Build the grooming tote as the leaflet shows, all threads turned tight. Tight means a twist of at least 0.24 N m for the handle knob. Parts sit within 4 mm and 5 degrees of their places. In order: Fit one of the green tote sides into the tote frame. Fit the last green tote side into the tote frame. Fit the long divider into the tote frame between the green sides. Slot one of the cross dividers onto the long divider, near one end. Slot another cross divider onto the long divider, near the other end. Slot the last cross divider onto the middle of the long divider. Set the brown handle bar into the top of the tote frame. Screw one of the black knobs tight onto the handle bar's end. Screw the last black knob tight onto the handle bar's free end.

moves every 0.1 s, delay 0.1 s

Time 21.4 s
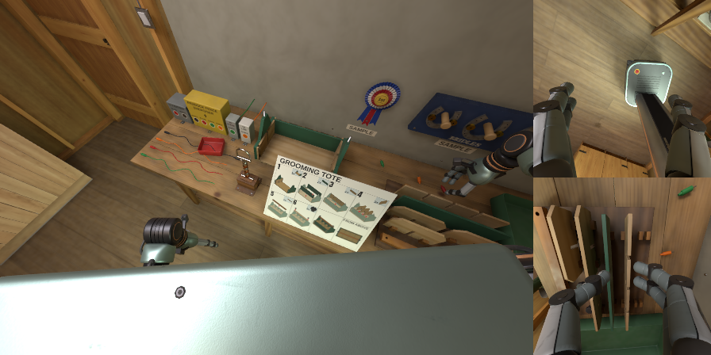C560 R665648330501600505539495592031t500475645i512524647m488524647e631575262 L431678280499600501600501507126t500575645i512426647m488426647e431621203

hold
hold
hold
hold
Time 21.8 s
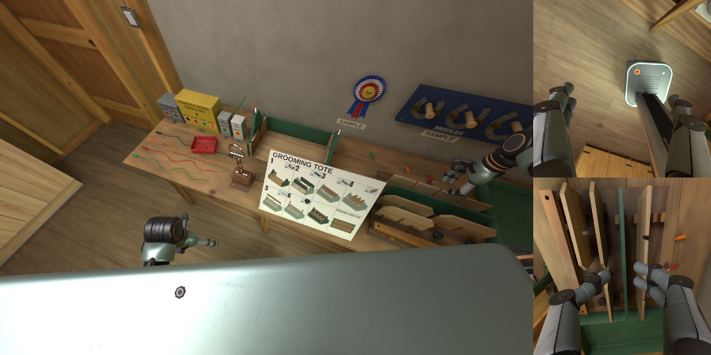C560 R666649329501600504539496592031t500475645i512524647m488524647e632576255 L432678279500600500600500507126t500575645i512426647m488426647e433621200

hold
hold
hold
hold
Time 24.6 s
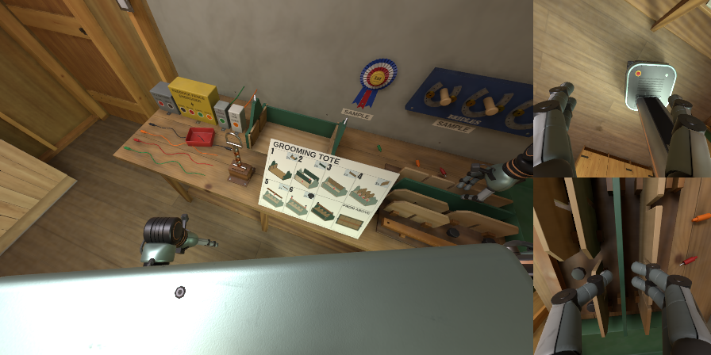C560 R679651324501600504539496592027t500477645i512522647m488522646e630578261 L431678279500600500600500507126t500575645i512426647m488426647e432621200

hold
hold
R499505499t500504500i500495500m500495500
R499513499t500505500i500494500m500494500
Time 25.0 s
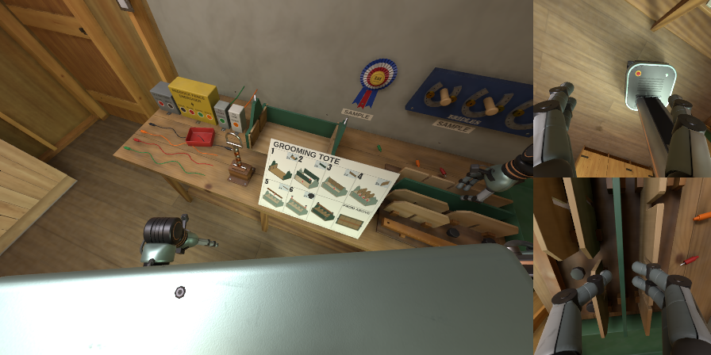C560 R680652325502600504539496592026t500478646i512521647m488521647e630579261 L432678279500600500600500507126t500575645i512426647m488426647e433621200

R498518500t500505500i500494500m500494500
R499518500t500505500i500494500m500494500
R499517499t500505500i500494500m500494500
R499513499t500505500i500494500m500494500
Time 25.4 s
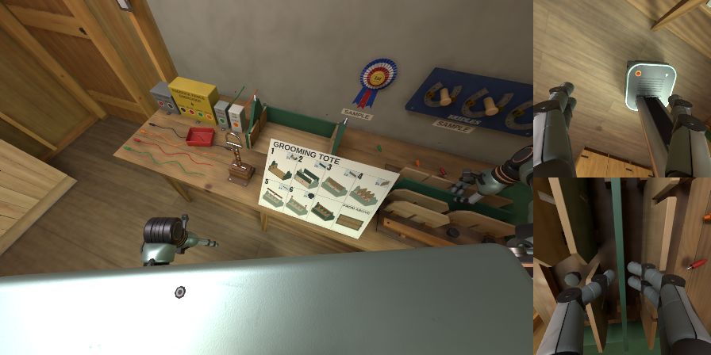C560 R680660325501600504539496592010t500485646i512513647m488513647e627583264 L432678279500600500600500507126t500575645i512426647m488426647e433621200

R499507499t500505500i500494500m500494500
Rt500505500i500494500m500494500
R499499498t500501499i500498499m500498499
Rt500509495i500493496m500493496
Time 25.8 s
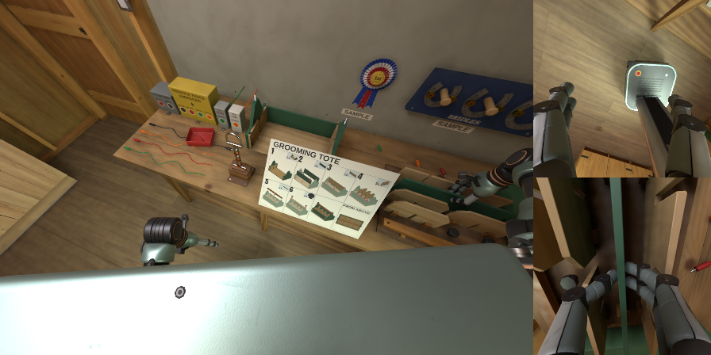C560 R680662325501600504539496592006t500487646i512510648m488510648e626584266 L432678279500600500600500507126t500575645i512426647m488426647e433621200

Rt500518491i500486493m500487493
Rt500524487i500482491m500482491
Rm500483492
hold
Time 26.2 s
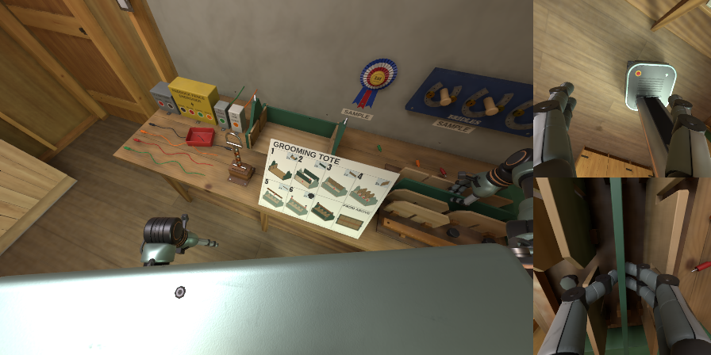C560 R680662325501600504539496592003t500489645i512509646m488509646e626585265 L432678279500600500600500507126t500575645i512426647m488426647e433621200

R499497499t500521489
R499491499
R499480499
R500467498
R500453498
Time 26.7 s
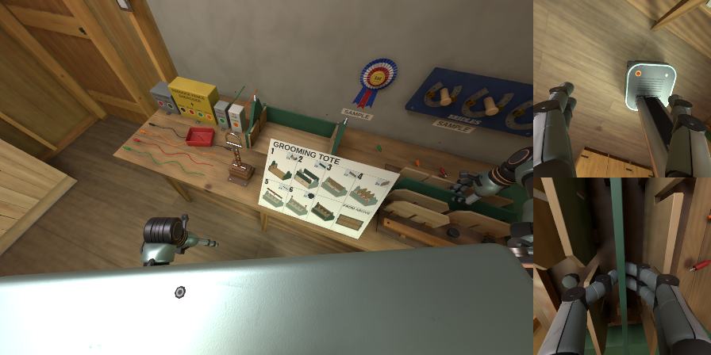C560 R680655324502600504539496592003t500489645i512509646m488509646e629581262 L431678279500600500600500507126t500575645i512426647m488426647e432621199

R495446501
R487445507500500501500
R475454515499501502500
R463468524498502502500
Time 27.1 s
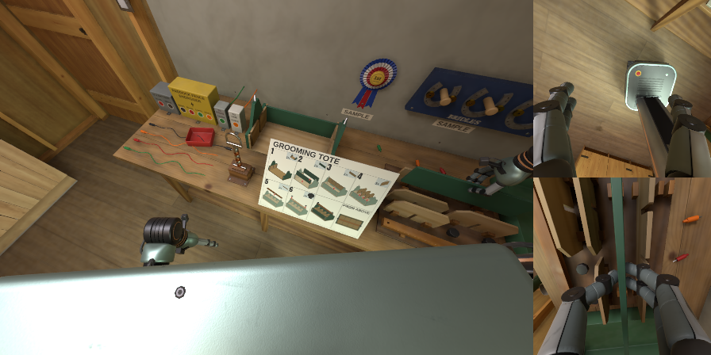C560 R677637327501600503539496592003t500489645i512509646m488509646e634569258 L431678279500600500600500507126t500575645i512426647m488426647e432621200

R454481528498501502500
R450486529499500502500
R449487525501499502500
R448487522502498502500
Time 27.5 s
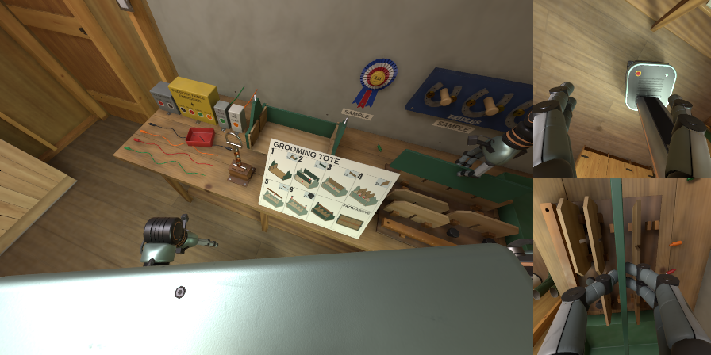C560 R658629338499600501541499591003t500489645i512509646m488509646e631575262 L431678279500600500600500507126t500575645i512426647m488426647e433621199

R447487518503498502500
R446488517505498503500
R445490516507498502500
R443492516508498502500
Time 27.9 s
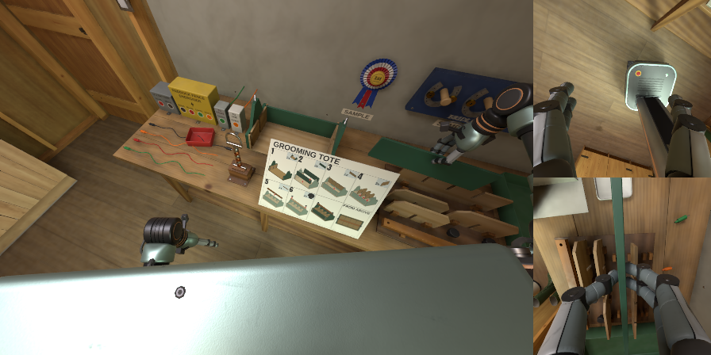C560 R636625346496600507538495592003t500489645i512509646m488509646e629580264 L432678279500600500600500507126t500575645i512426647m488426647e433621200

R444494515509499502500
R444494515509500502500
R444496515509500502500
R445497516509501502500
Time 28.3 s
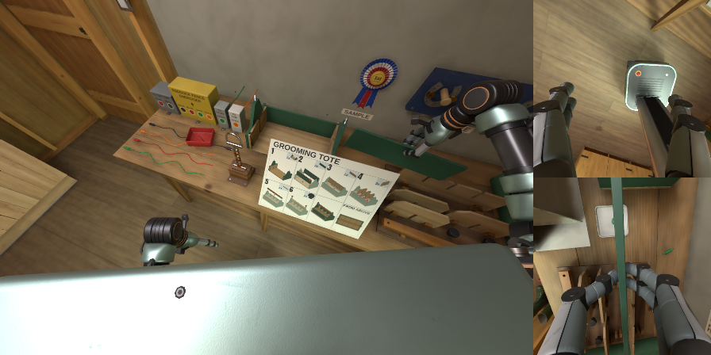C560 R614623353494598518537485592003t500489645i512509646m488509646e624588266 L432678279500600500600500507126t500575645i512426647m488426647e433621200

R444499518509502502500
R444499519508502502500
R444500519506502501500
R444500519504503501500
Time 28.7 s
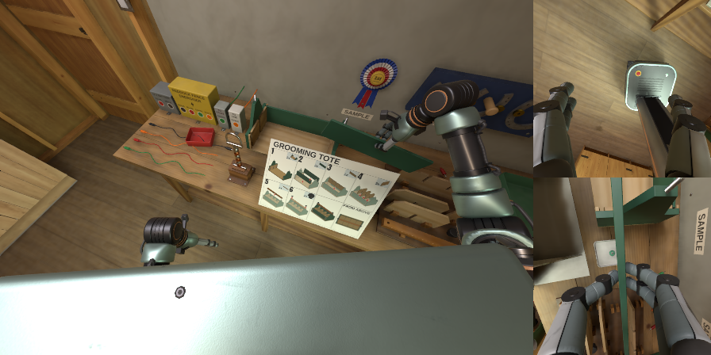C560 R588623362492595531540475588003t500489645i512509646m488509646e607604274 L432678279500600500600500507126t500575645i512426647m488426647e433621200

R444501520503503500500
R445502520
R445503520500501500500
R446503520498501499500
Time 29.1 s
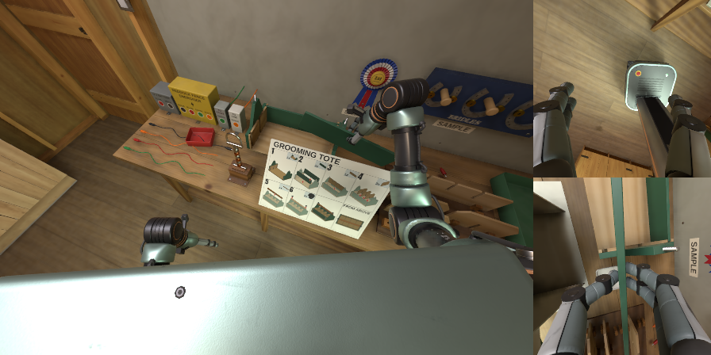C560 R569625369493594533543473586003t500489645i512509646m488509646e579614285 L432678279500600500600500507126t500575645i512426647m488426647e433621199

R445503520495500499500
R445504520493499498500
R445504519492498498500
R444504518490497497500
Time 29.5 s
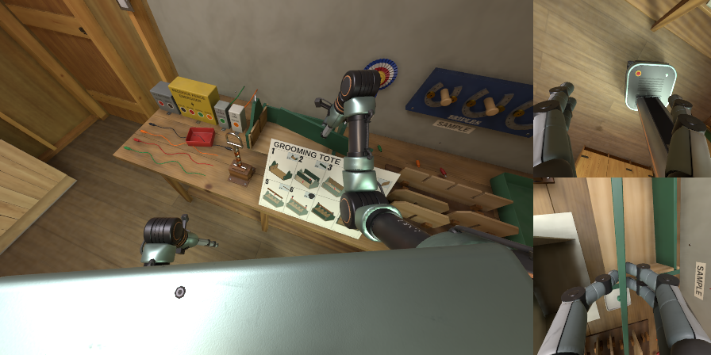C560 R546627377494597525542480588003t500489645i512509646m488509646e552610295 L432678279500600500600500507126t500575645i512426647m488426647e433621199

R449503516489497497500
R454503515488496498500
R465505511490496498500
R479507506494498499500
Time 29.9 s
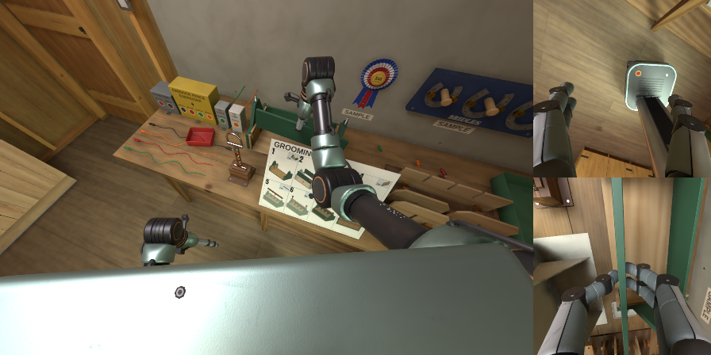C560 R526629384497600508537493593003t500489645i512509646m488509646e539596305 L432678279500600500600500507126t500575645i512426647m488426647e434621199

R491507501498499500500
R497504499
R500501498500500500500
hold
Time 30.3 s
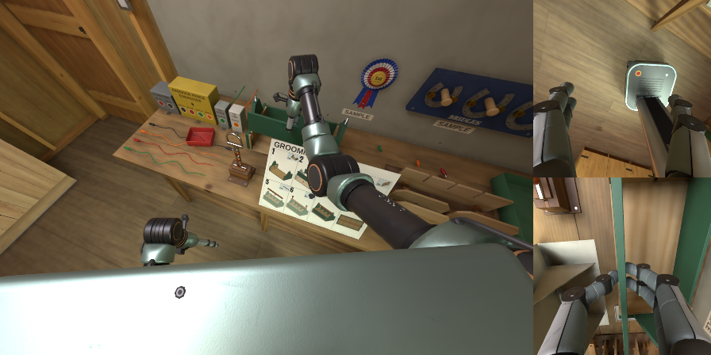C560 R522632385498600505535496594003t500489645i512509646m488509646e537594306 L432678279500600500600500507126t500575645i512426647m488426647e433621199

hold
hold
hold
R501498499
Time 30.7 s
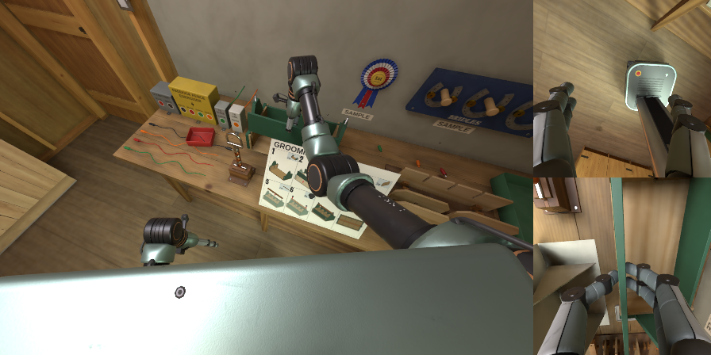C560 R522632385499600504535496593003t500489645i512509646m488509646e538594306 L432678279500600500600500507126t500575645i512426647m488426647e434621199

R502498499
hold
hold
hold
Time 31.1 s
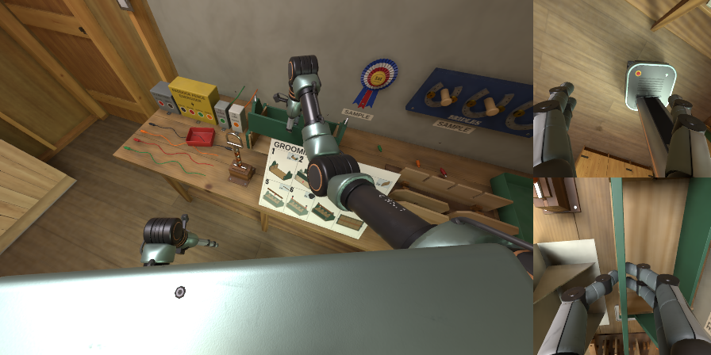C560 R522632385499600504535496593003t500489645i512509646m488509646e538594306 L432678279500600500600500507126t500575645i512426647m488426647e433621199

R500501498501500500500
R500504498502500499500
R500507498
R500507499
R502507499
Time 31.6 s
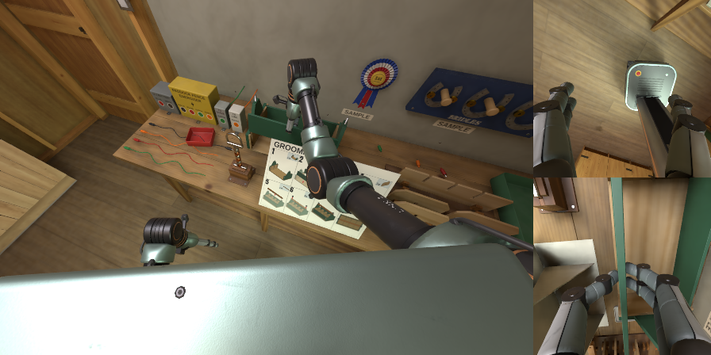C560 R522635385499600506535494593003t500489645i512509646m488509646e537595305 L432678279500600500600500507126t500575645i512426647m488426647e433621199

R503505498
R501505498500500499500
R499505499500500498500
R498503500500500498500
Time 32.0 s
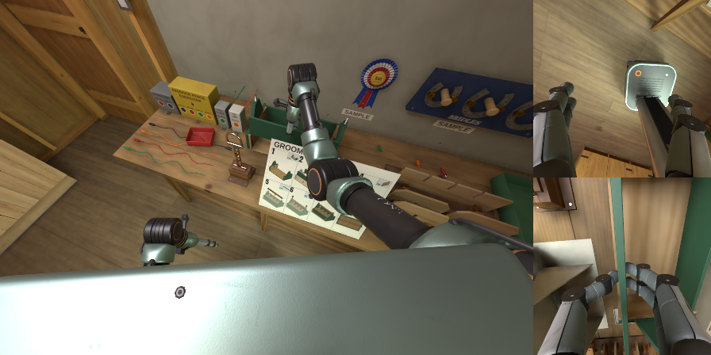C560 R522638385501600506535494593003t500489645i512509646m488509646e537596305 L432678279500600500600500507126t500575645i512426647m488426647e433621199

R499500500
R500499499
hold
hold
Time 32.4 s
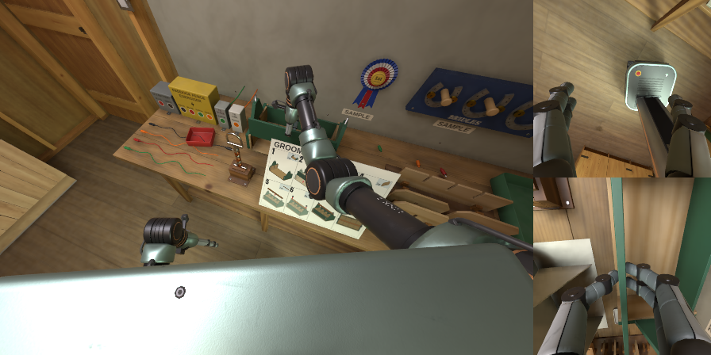C560 R522639385502600506535494593003t500489645i512509646m488509646e537596305 L432678279500600500600500507126t500575645i512426647m488426647e433621199

hold
R500508498
R500519498
R501529498
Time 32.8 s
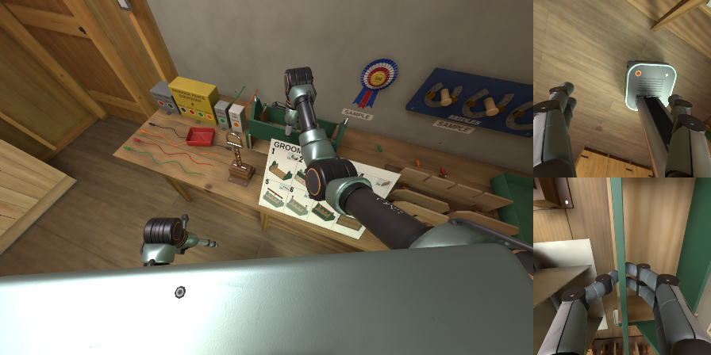C560 R522644385502600506535494593003t500489645i512509646m488509646e537596304 L432678279500600500600500507126t500575645i512426647m488426647e433621199

R501533499
R499535499
R499537498
R501526499
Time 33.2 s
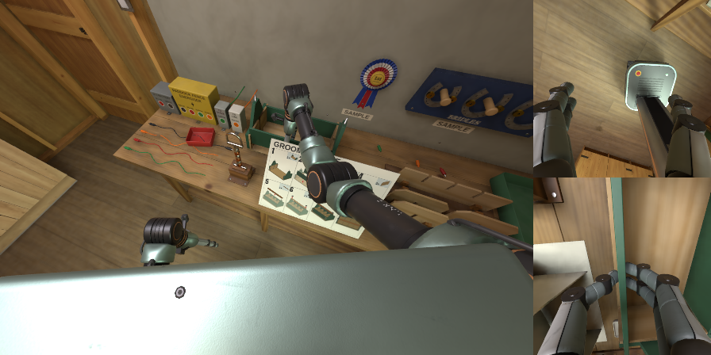C560 R522656385502600506535494593003t500489645i512509646m488509646e538598304 L432678279500600500600500507126t500575645i512426647m488426647e434621199

R501516498
hold
R500500498
R500498499
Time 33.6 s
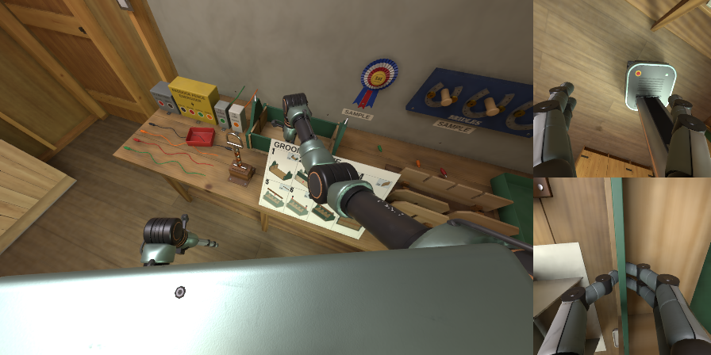C560 R522661385502600506535494593003t500489645i512509646m488509646e538598303 L432678279500600500600500507126t500575645i512426647m488426647e434621199

hold
Rt500516493i500486494m500487494
Rt500505498i500495498m500495498
R501497498t500499500i500501500m500501500
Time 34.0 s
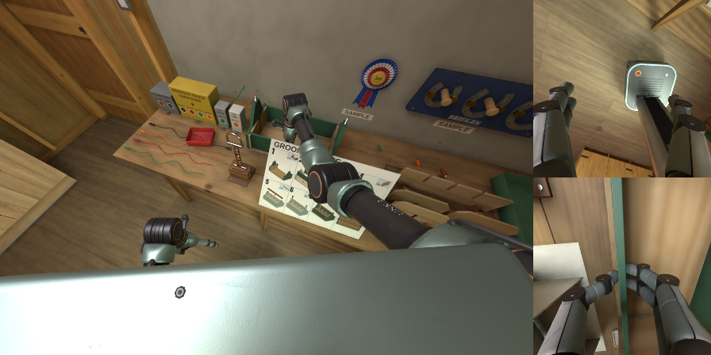C560 R522661385502600506535494593004t500488645i512509647m488509646e538598304 L432678279500600500600500507126t500575645i512426647m488426647e433621199

R501497498t500498500i500502500m500502500
R501494498t500497500i500503500m500503500
R500486498t500497500i500504500m500504500
R502477498t500488500i500512500m500512500
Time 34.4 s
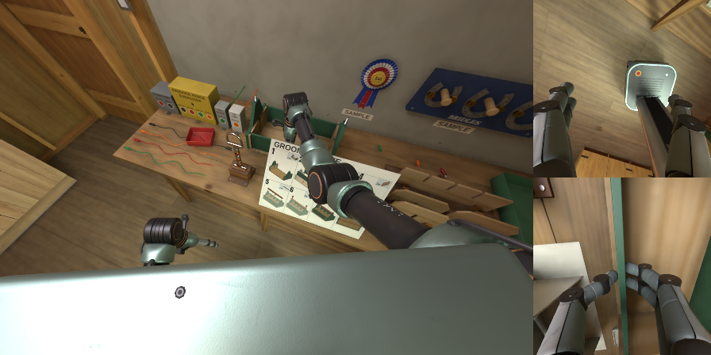C560 R522657385502600506535494593012t500484645i512513647m488513647e538598303 L432678279500600500600500507126t500575645i512426647m488426647e433621199

R512469495501500500500t500490500
R525466491503500501500i500509500m500509500
R540472485504499501500
R550480481505499502500
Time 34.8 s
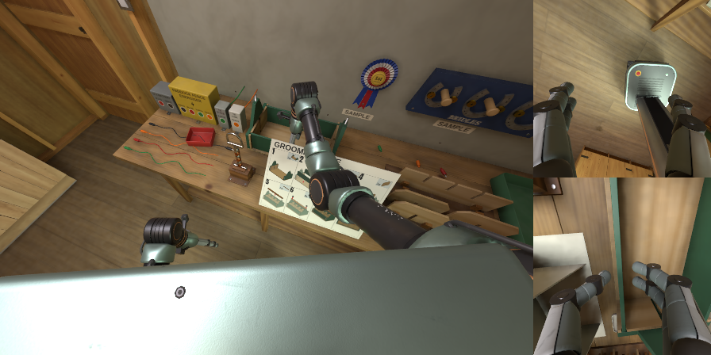C560 R531646382501600510535491593031t500475645i512523647m488523647e543605299 L432678279500600500600500507126t500575645i512426647m488426647e434621199

R555486478505499502500
R556487477504499501500
R555489476503499501500
R554490476502500501500
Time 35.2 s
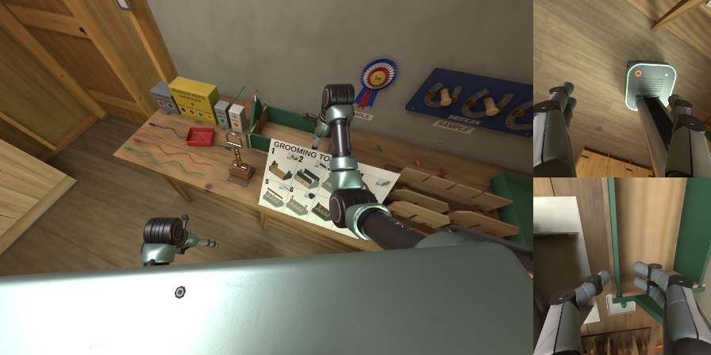C560 R553641373498599516534485593031t500475645i512524647m488524647e559614291 L432678279500600500600500507126t500575645i512426647m488426647e433621199

R554493476502500501500
R554494476
R555496476
R554497476
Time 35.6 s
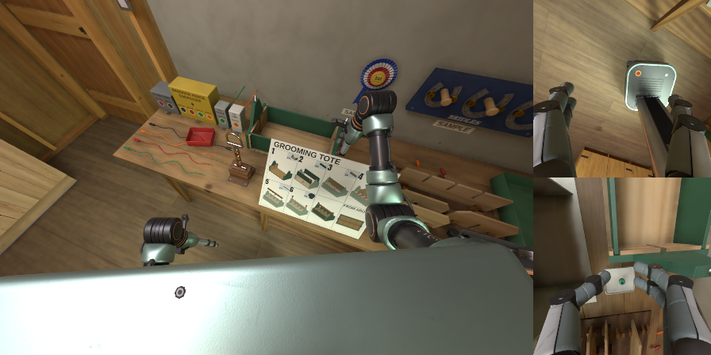C560 R576639364497598518534484593031t500475645i512524647m488524647e584615281 L432678279500600500600500507126t500575645i512426647m488426647e433621199

R554498477499500500500
R555499477498499499500
R555501478
R555502478498500499500
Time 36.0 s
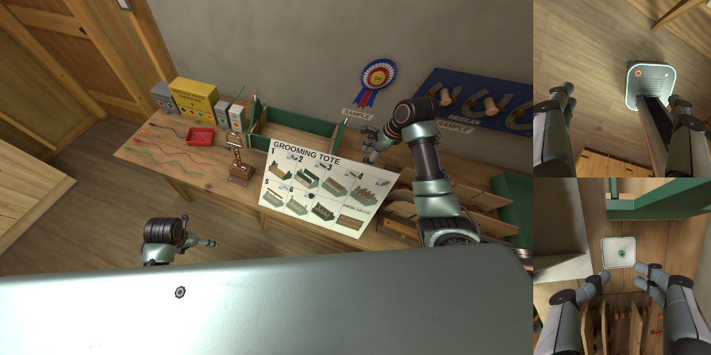C560 R598639355498599517533485593031t500475645i512524647m488524647e608606270 L432678279500600500600500507126t500575645i512426647m488426647e433621199

R554503479497500500500
R555504479497500499500
R555505480497499499500
R555505481497499499500
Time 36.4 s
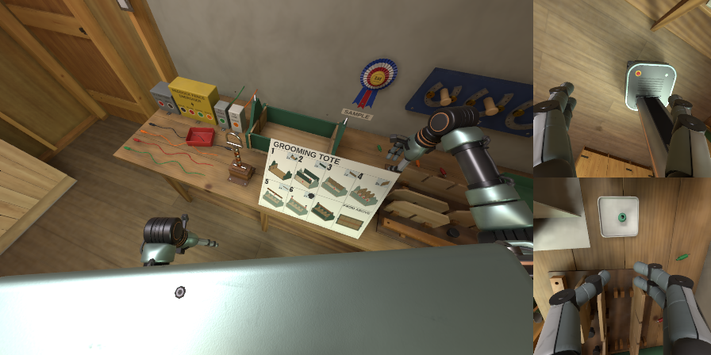C560 R624641347499599512532489594031t500475645i512524647m488524647e624591261 L432678279500600500600500507126t500575645i512426647m488426647e433621200

R555505481497500499500
R554505481497500499500
R555506481497500499500
R554506481497499499500
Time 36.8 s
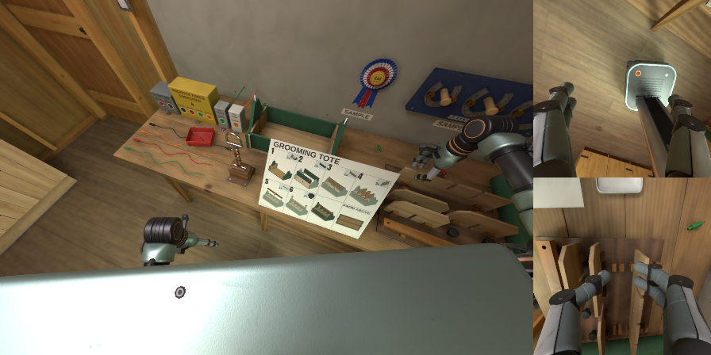C560 R645644340499600508532493594031t500475645i512524647m488524647e630580258 L432678279500600500600500507126t500575645i512426647m488426647e433621200

R553506479497499499500
R553506478498500498500
R551505478
R546504479499500499500
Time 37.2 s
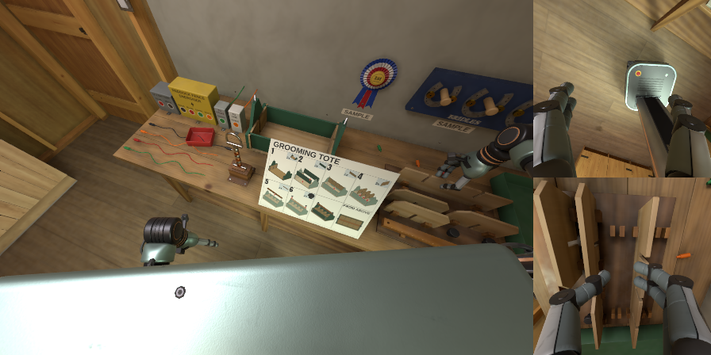C560 R669647331501600505531495595031t500475645i512524647m488524647e631578258 L432678279500600500600500507126t500575645i512426647m488426647e433621200

R535503483499500499500
R522503487
R511500493
hold
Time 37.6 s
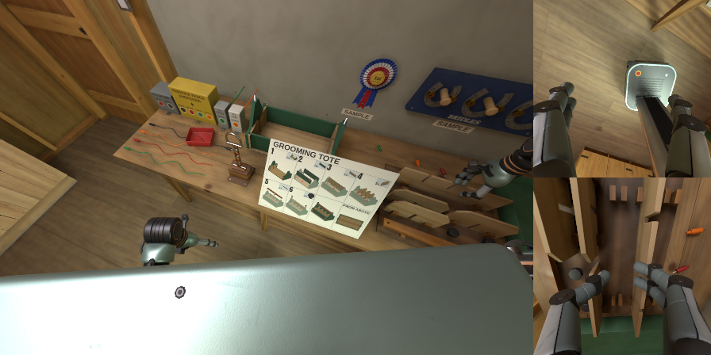C560 R678649327501600504531496595031t500475645i512524647m488524647e630578261 L432678279500600500600500507126t500575645i512426647m488426647e432621200

hold
R498499499
B501500499
B509500496
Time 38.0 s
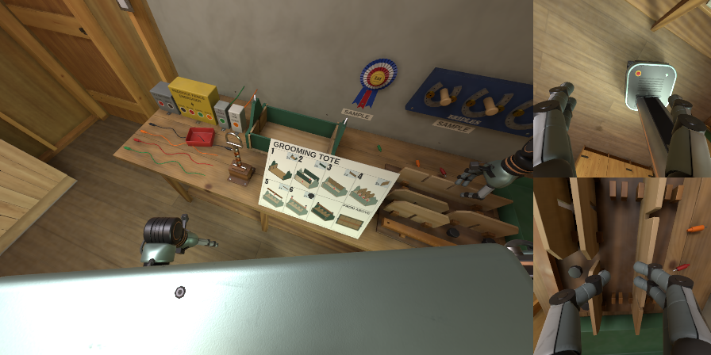C560 R678649327501600504531496595031t500475645i512524647m488524647e630578261 L432678279500600500600500507126t500575645i512426647m488426647e433621200

R499498499 B524500489
B541499482
B549498478
B550498478
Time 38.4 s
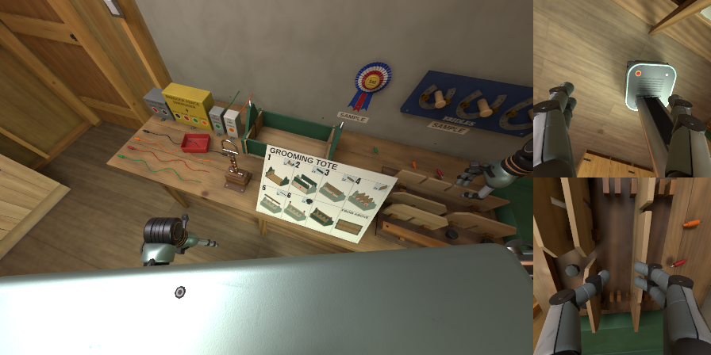C560 R678648328501600504531495595031t500475645i512524647m488524647e631578263 L432678280500600501600500507126t500575645i512426647m488426647e433622202

B540499482
B523500490
hold
hold
